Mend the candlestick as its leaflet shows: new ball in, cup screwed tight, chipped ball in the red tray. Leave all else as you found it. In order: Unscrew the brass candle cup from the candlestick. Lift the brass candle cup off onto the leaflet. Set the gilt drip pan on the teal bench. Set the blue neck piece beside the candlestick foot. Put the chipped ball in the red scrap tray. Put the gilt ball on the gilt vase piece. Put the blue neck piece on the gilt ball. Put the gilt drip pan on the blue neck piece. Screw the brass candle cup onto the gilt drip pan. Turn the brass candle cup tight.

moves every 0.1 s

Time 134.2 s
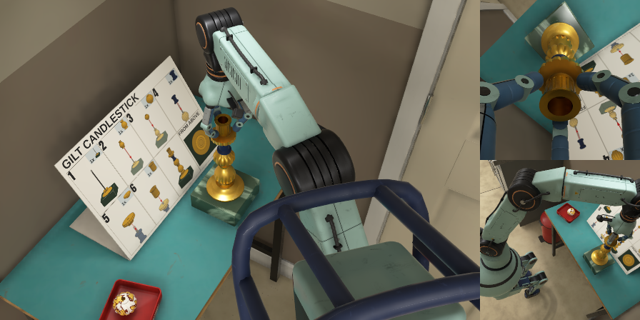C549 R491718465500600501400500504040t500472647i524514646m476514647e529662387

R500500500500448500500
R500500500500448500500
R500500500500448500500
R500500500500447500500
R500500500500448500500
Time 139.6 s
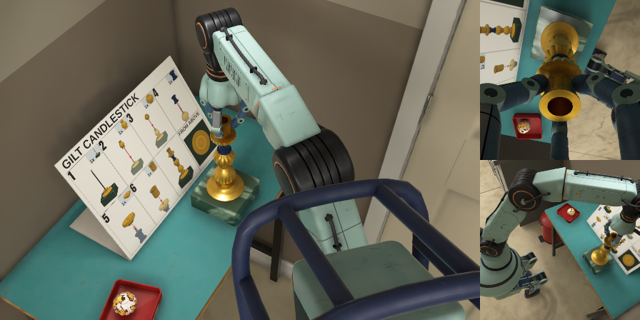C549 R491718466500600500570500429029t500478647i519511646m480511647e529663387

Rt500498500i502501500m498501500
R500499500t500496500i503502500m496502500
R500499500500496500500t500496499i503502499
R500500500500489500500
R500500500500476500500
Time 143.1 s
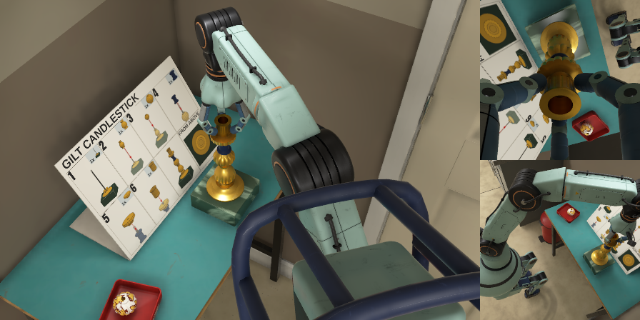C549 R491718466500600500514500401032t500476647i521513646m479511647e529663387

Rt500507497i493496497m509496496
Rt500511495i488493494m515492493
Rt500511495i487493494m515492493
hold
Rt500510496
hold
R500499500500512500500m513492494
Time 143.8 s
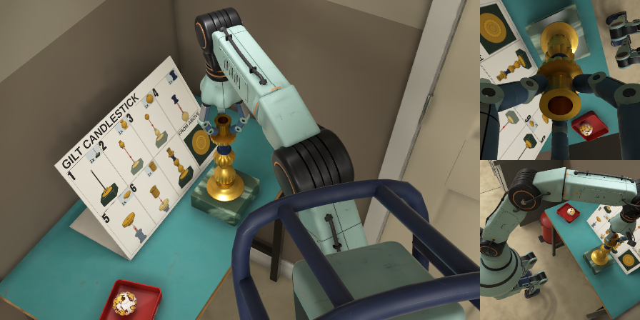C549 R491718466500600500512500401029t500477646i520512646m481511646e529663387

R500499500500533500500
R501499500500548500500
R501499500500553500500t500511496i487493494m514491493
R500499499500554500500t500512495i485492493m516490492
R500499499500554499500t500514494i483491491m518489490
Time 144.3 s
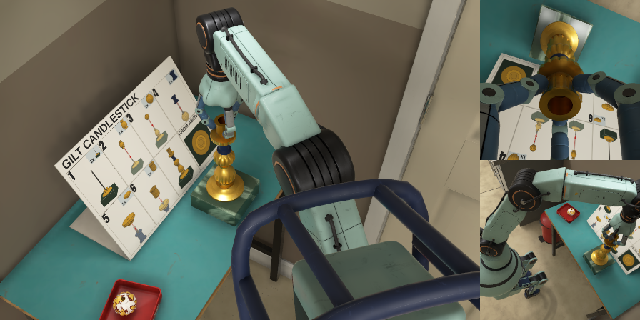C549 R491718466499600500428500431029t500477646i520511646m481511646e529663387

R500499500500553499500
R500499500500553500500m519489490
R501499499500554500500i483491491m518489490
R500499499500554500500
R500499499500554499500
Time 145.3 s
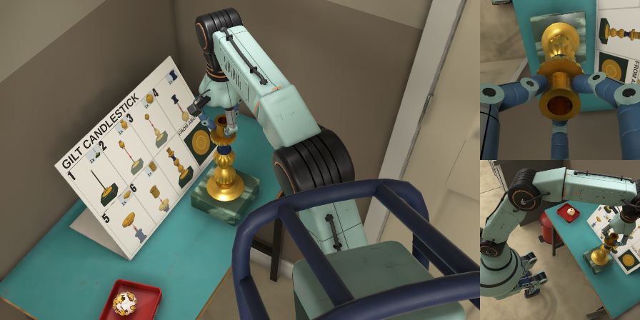C549 R491718466500600500469500595029t500478646i520512645m481511646e529663387

R500499499500554500500
R500499500500554500500
R500499500500554500500
R500499499500554500500
R500499500500554499500
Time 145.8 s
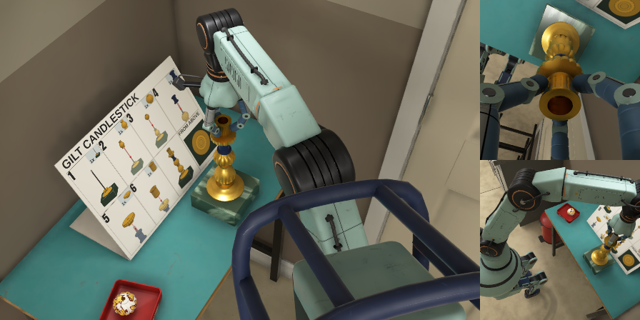C549 R491718466500600500565500576029t500478646i520512645m481511646e529662387

R500499500500553499500t500514494m518488490
R500499500500553500500
R500499500500553500500
R500499500500554500500
R500499500500554499500
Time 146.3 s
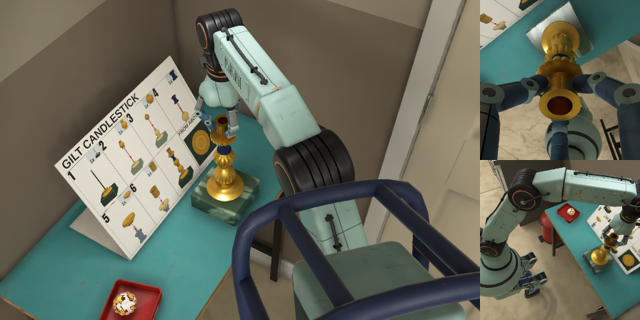C549 R491719466499600500599501486029t500478646i520511645m481511646e529663387

R500499500500554499500
R500499500500554499500
R500499500500541500500t500507497i491495496m509493495
R500499500500520500500t500499500i500499500m501500500
Rt500498500i502501500m498501500
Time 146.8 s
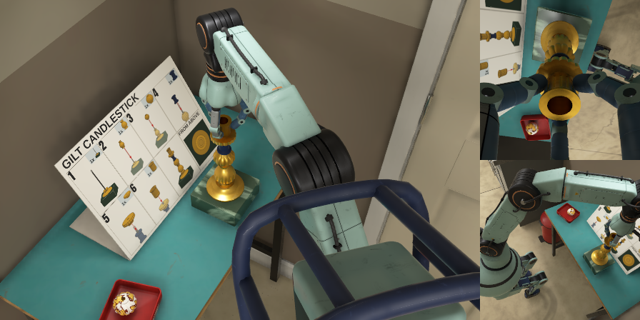C549 R491718465500600500567500426031t500476646i521512646m480511646e529663387

Rt500497500i503502500m497501500
R500500500500495500500
R500500500500488500500i501501500
R500500500500476500500t500499500m499501500
R500500500500461500500t500499500m499502500
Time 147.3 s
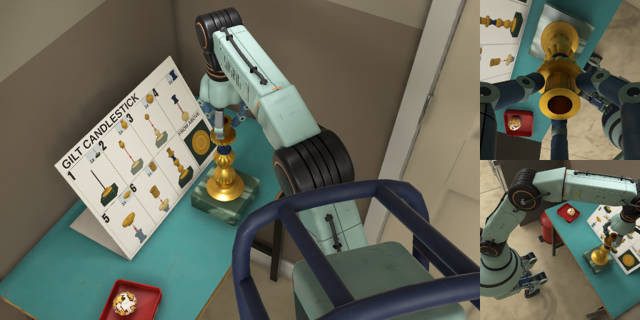C549 R491718466500600500585500448037t500473646i523513646m477512646e529663387

R500500500500451500500t500499500
R500500500500449501500i501500501m499501500
R500500500500448501500
R500500500500448500500
R500500500500447500500
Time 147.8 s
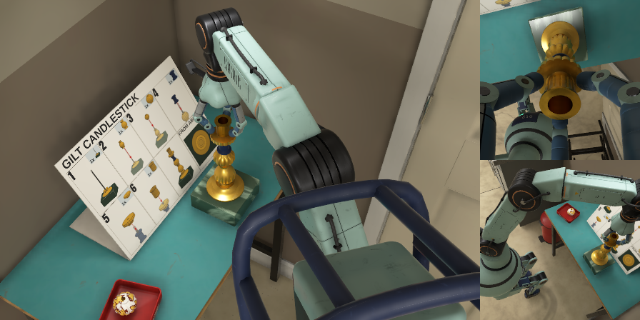C549 R491718466500600500591500541039t500473646i524514647m476514646e529663387

R500500500500447501500
R500500500500447501500
R500500500500447500500
R500500500500448500500
R500500500500448500500
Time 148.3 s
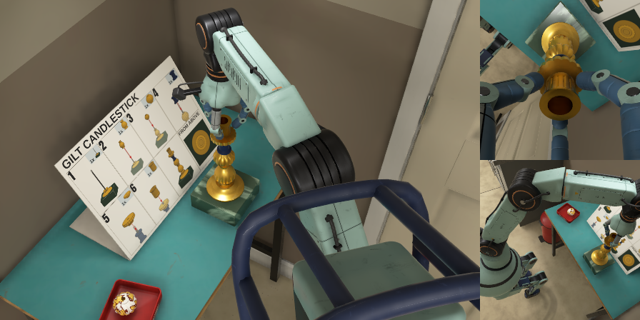C549 R491718466500600500515500599039t500473646i524514647m476514646e529662387

R500500500500448500500
R500500500500448500500
R500500500500448500500
R500500500499448500500
R500500500499448500500
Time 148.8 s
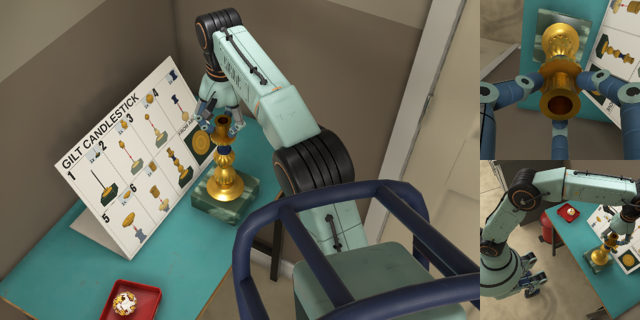C549 R491718465500600500426500567039t500473646i524514647m476514646e529663387

R500500500500449501500
R500500500500448501500
R500500500500448500500
R500500500500448500500
R500500500500448500500
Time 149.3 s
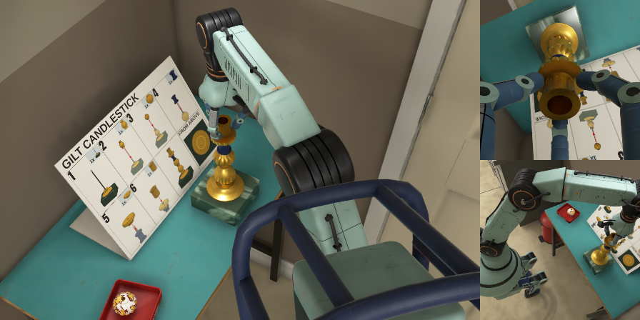C549 R491718465500600500403500474039t500473646i524514647m476514646e529663387

R500500500500448500500
R500500500500448500500
R500500500500448501500
R500500500500447501500
R500500500500449500500t500504500i495498500m504498500
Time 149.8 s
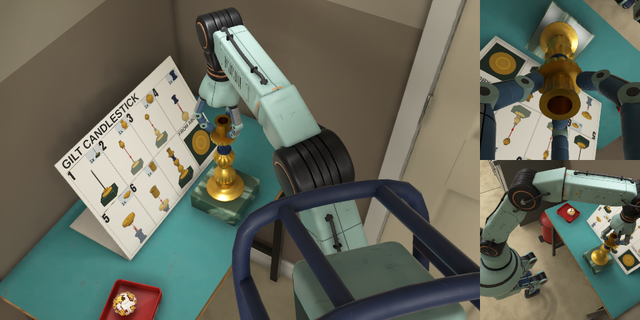C549 R491718466500600500468500405039t500473646i524513647m476514646e529663387

R500500500500448500500
R500500500500459500500t500504500i495497500m504498500
R500500500500481500500t500499500i499499500m504498500
Rt500503499i495497498m505497498
Rt500509496i488493494m512493494
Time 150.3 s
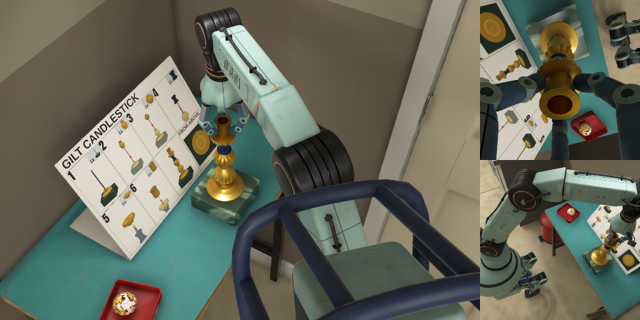C549 R491718465500600500515500401031t500476646i520512647m480511647e529663387

Rt500515494i482489490m518490491
Rt500515493i481488489m518490490
Rt500514494i482489490
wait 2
R500499500500522500500
R500499500500545500500
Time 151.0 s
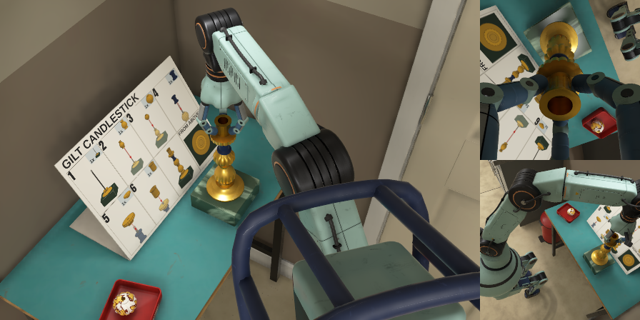C549 R491719466500600500491500400029t500477646i519511646m481512646e529663387

R500499500501553500500
R500499500501553500500
R500499500500554500500
R500499500499554500500
R500499500500554500500
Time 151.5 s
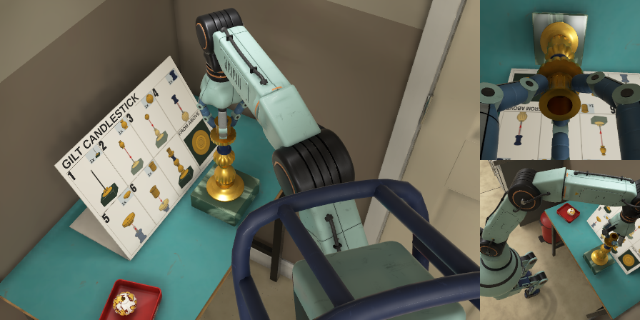C549 R491719466500600500411500455029t500477646i519511646m481512646e529663387

R500499500500553499500
R500499499500553499500m516489491
R500499500500554500500
R501499499500554500500
R501499499500554500500
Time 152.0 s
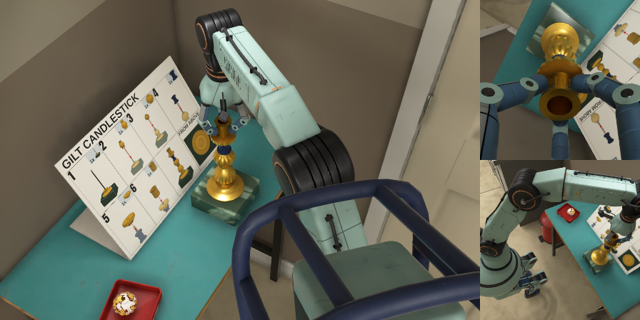C549 R491719466500600500414500552029t500477646i519511646m481511646e529663387

R500499500500554500500
R500499499500554500500
R500499499500553500500
R500499499500554499500
R500499499500553499500
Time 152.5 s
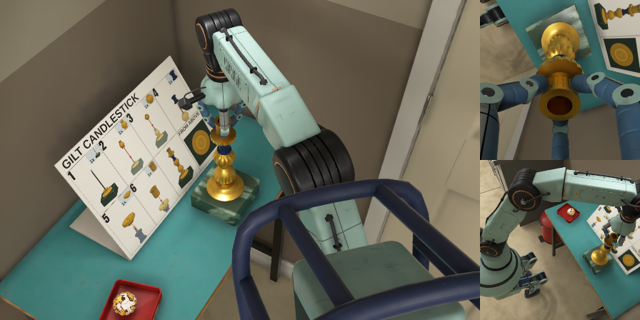C549 R491719466500600500500500600029t500477646i519511646m481511646e529663387

R500499499500553500500
R500499499500553500500
R500499500500553500500
R500499500500553500500m516488491
R500499499500554500500
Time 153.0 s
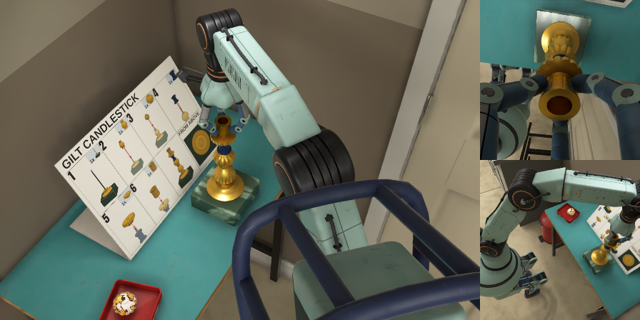C549 R491719466500600500584500554029t500477646i519511646m481511646e529663387

R500499499500555499500
R500499500500554499500
R499499500500554500500
R500499500500553500500
R500499500500553499500
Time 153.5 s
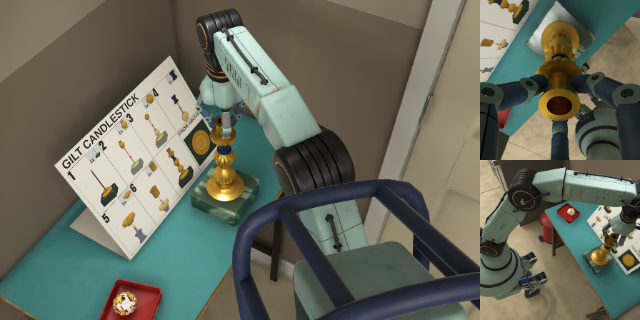C549 R491719466499600500594500466029t500477646i519511646m481511646e529663387

R500499500500550499500t500511496i486492494m513491494
R500499500500530500500t500504499i495497498m504497498
R500499500500511500500t500499500i501500500m499501500
Rt500497500i503502500m497502500
R500500500500498500500
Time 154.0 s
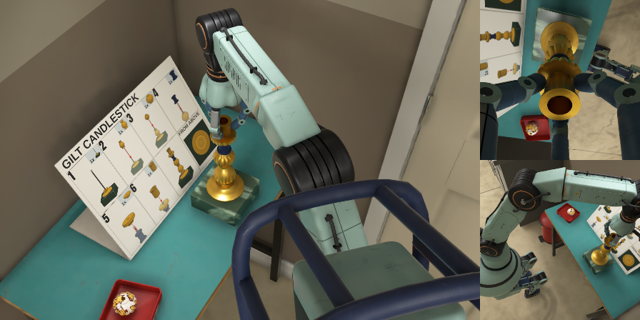C549 R491719466500600500568500426033t500475646i521512647m479513646e529663387

R500500500500492500500
R500500500500484500500i502501500
R500500500500469500500t500499500m499500500
R500500500500455500500
R500500500500448501500t500499500
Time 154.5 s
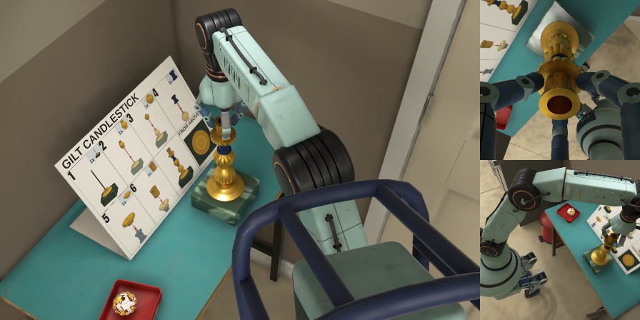C549 R491719466500600500597500474038t500473646i523514646m477513646e529663387

R500500500500448501500m499501500
R500500500500448500500
R500500500500448500500
R500500500500449500500
R500500500500447501500
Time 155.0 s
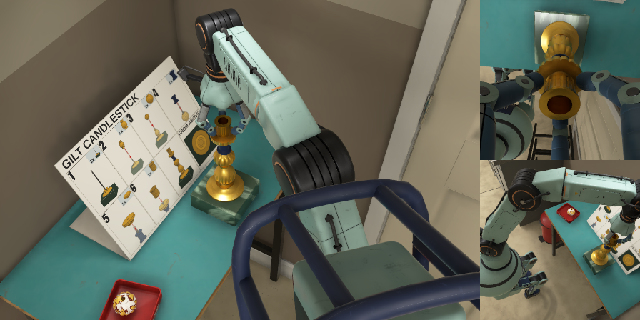C549 R491719466500600501575500566039t500473646i523514646m476514646e529663387

R500500500500447501500
R500500500500448500500
R500500500500448500500
R500500500499448500500
R500500500500448500500
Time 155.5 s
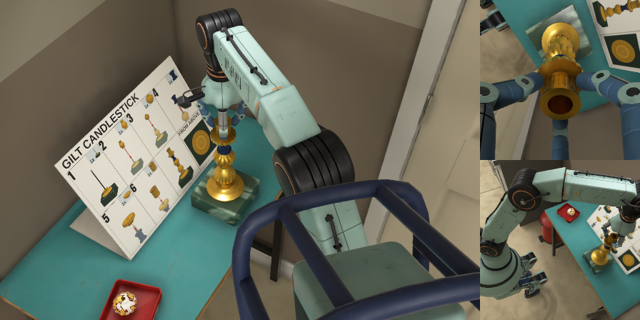C549 R491719466500600500495500600039t500473646i523514646m476514646e529663387

R500500500500448500500
R500500499500448500500
R500500500500448500500
R500500500500448500500
R500500500500448500500
